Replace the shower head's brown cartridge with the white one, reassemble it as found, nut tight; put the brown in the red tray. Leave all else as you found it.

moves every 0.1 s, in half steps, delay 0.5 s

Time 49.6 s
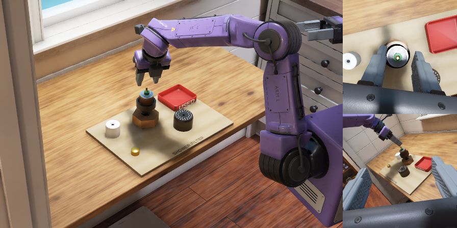C536 R607698632402510486489526596094e741704613 L493731606487591538594500533040e569657542

L500550500
L500540500
L500524500
L502514500
L502508500
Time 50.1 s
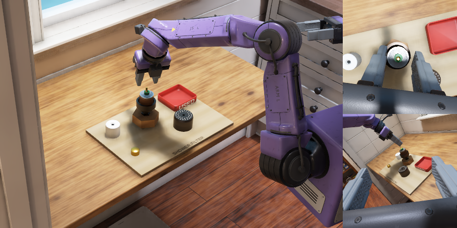C536 R608698631402510486489526596094e741704613 L493733606486591538594500533040e569657543

hold
hold
L500502498500500500469
L500500498
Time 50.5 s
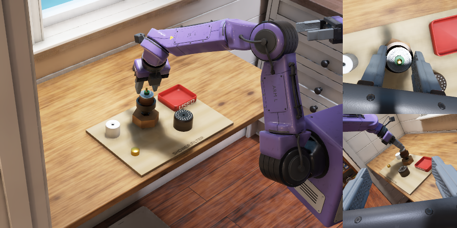C536 R607698632402510486489526596094e741704613 L493739606486591538594500533040e567658544

hold
hold
hold
L500500500500500500494
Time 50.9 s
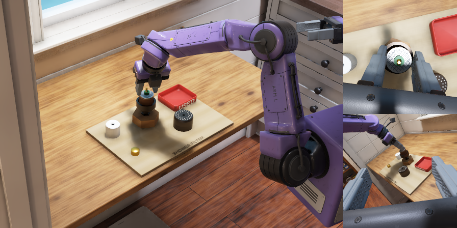C536 R608698632402510486489526596094e741704613 L493740606486591538594500533040e567658544

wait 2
L500488500
L500474500
L500452500
L505438493
L525440465
L548458435
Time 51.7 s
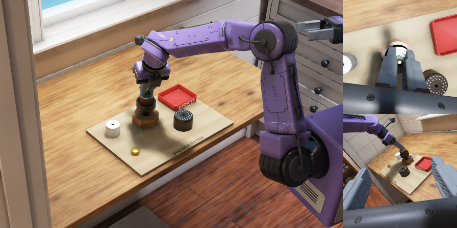C536 R608698631402510486489526596094e741704613 L493740606486591538594500533014e567658544

L564504412e566470446
L568550409e555478454
L556598425e524490476
L540626447e490496491
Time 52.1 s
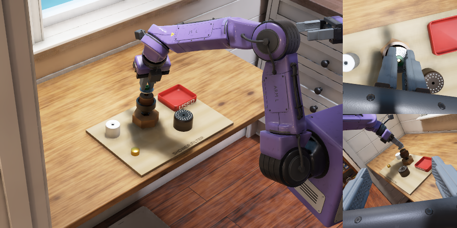C536 R607698632402510486489526596094e741704613 L493734606486591538594500533014e569657542

L525642467e454504506
L515640479e431510512
L508614488e431512512
L503578493500500500500e445512509
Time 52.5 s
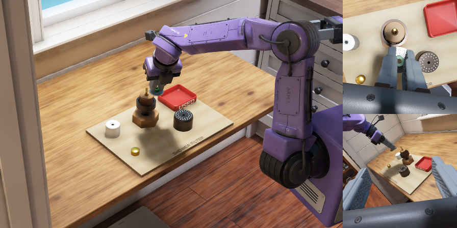C536 R608698631402510486489526596094e741704613 L502731594485591539594501533014e578652534

L500544498
L502526500
L502514500
hold
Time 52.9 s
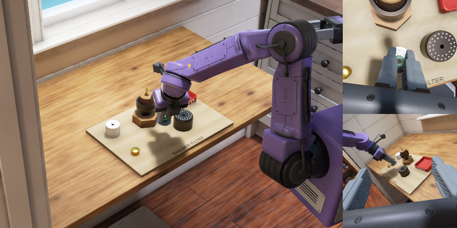C536 R608698632402510486489526596094e741704613 L507756586486591538594500533014e570653534

hold
hold
L500502500500500500519
hold
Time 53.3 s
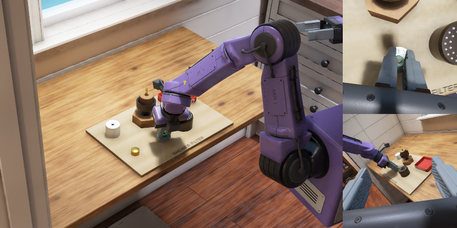C536 R608698631402510486489526596094e741704613 L508764586486591538594500533014e565654535

hold
hold
L500492500
L500478500
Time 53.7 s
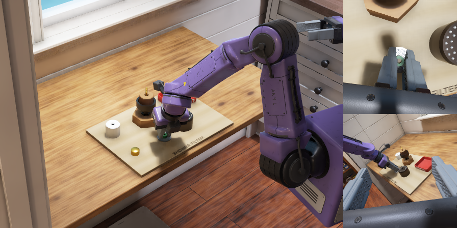C536 R608698631402510486489526596094e741704613 L508765586486591539594500533014e565654535

L498450502500502500508
L495420507502506500500
L487400518502510500508
L477394530502514500500
L463402547502514500508
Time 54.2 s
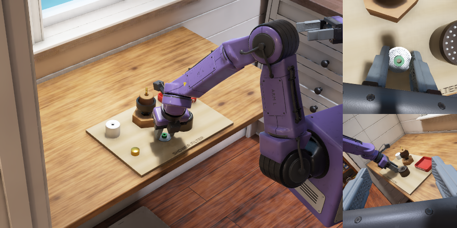C536 R607698631402510486489526596094e741704613 L508764586486591539594500533033e565654535

L452416561502514502500
L443442573502514502509
L439470579502514502500
L447504568
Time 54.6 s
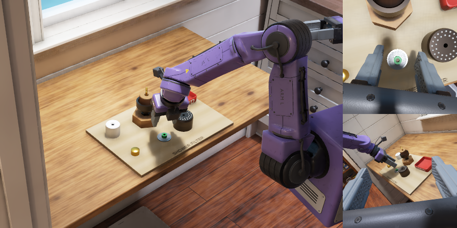C536 R608698631402510486489526596094e741704613 L507752587488591540595500530049e572652533

L467536544504506499500
L487548518e473518521
L499542504e486510513
L500524500e495506509
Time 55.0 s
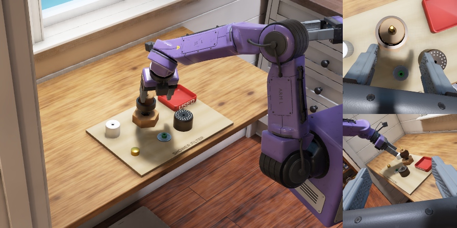C536 R608698631402510486489526596094e741704613 L499738598491590542598500522066e571653535

L500512500500500502500e498502502
hold
hold
hold
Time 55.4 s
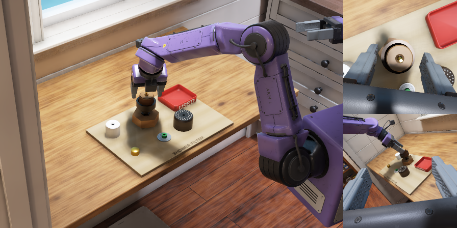C536 R607698632402510486489526596094e741704613 L493743605493590543598499518066e562657540

hold
L500500500500500500465
L500500500
hold
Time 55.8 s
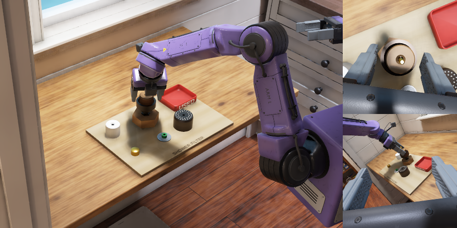C536 R608698632402510486489526596094e741704613 L493745605492590543598500518066e561658541

hold
L500494500
L500482500
L500460500
L502434500
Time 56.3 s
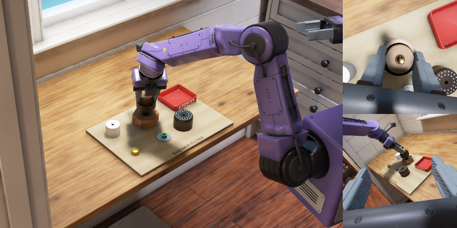C536 R608698631402510486489526596094e741704613 L493745605492590543598500518041e561658541

L502412500
L500402500
L510402512
L530410535
L554438564
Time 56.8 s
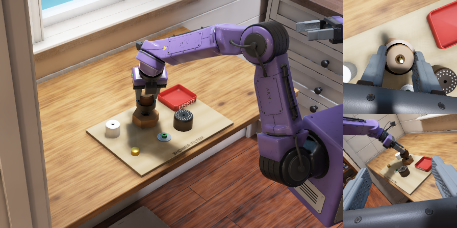C536 R607698632402510486489526596094e741704613 L493743605492590543598500518041e562658541

L574482589
L584528599
L582562600e538528558
L574584591e525530553
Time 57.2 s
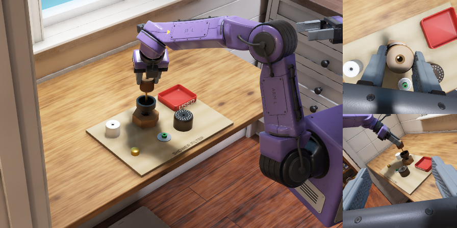C536 R608698631402510486489526596094e741704613 L494728605492590543598500518041e566655537

L568600580e510530549
L555602564e494526538
L536592543e482520525
L518568521e478512514
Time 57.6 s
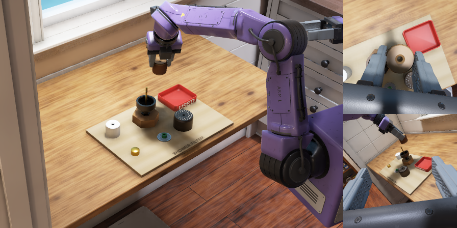C536 R608698631402510486489526596094e741704613 L504722617492590543598500518041e572656541

L505540507
hold
hold
hold
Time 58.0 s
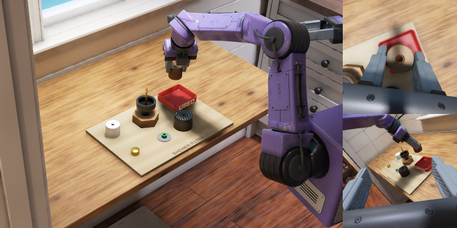C536 R608698632402510486489526596094e741704613 L516737632492590543598500518041e575661550

hold
L499520492
L498542486
L498562486
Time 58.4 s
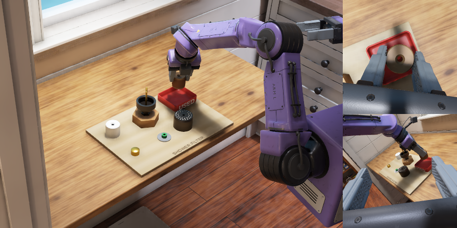C536 R607698631402510486489526596094e741704613 L519746634492590543598500518041e572663552

L496566490
L497554496
L500536498
L502516500
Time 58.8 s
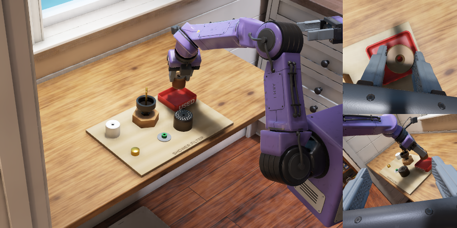C536 R608698632402510486489526596094e741704613 L519747634492590543598500518041e572663552

L502506500
hold
hold
hold
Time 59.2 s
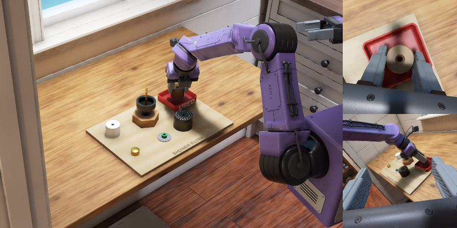C536 R607698632402510486489526596094e741704613 L518757633492590543598500518041e569665554

L500502500500500500518
hold
hold
hold
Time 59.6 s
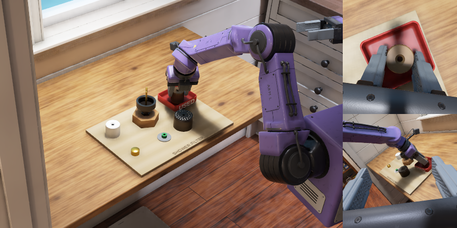C536 R608698631402510486489526596094e741704613 L518759632492590543598500518041e568665554

L500494500
L500486500
L498474500
L500462500
L495440497500498500500
L490412490500494498500
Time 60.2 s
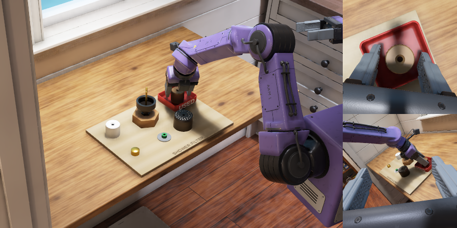C536 R608698632402510486489526596094e741704613 L518759633492590543598500518059e568665554

L476394478500492498500
L461390460498490500500
L444400445498490500503
L429416431498490500500
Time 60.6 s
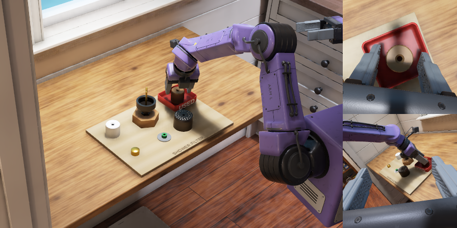C536 R608698632402510486489526596094e741704613 L518756633492590543598500518059e569664553

L418436423500490498500
L411454416500490498500
L408470412500488500500
L405486409500488500500
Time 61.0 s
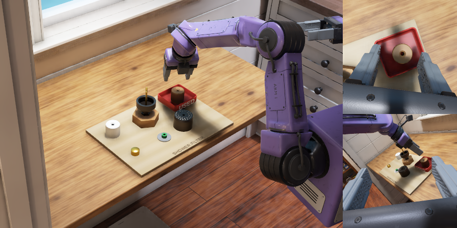C536 R608698632402510486489526596094e741704613 L515740630491590543598500522059e572660548

L407502408500488500503
L406518411500490500500
L408536412498490500500
L413552417498490500500e447512489
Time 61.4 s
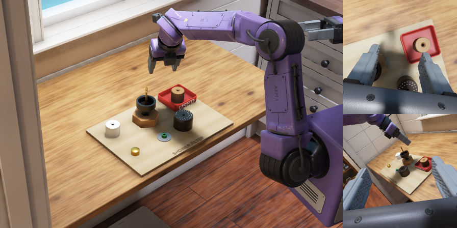C536 R608698631402510486489526596094e741704613 L502728618488590542596500527062e569656541

L422570426498488500500
L437590438500488502500
L453596453500490502500
L473588470500492502500
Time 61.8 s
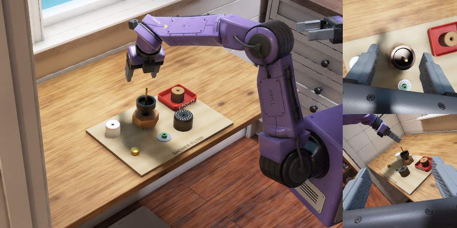C536 R608698631402510486489526596094e741704613 L485728601486590541594499534065e559655534

L485562486
L497536494
hold
hold
